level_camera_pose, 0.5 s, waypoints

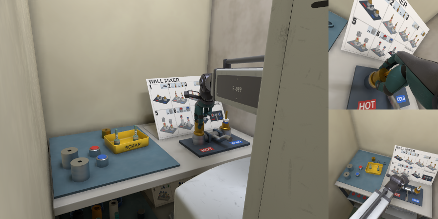R 156 332 928, -1 100 -1, 1 1 100, 32, tips 16 24 121, 24 70 123, 7 72 123, -8 29 70, -17 31 60. Base. Camera 433, 1 28 96, 100 -2 0
R539583482499600499501501600032t500500500i500500500m500500500r500500500l500500500 B500500500

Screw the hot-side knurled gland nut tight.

R539583482499600500584501555017t501513497i499489498m500490496r500500494l500500497
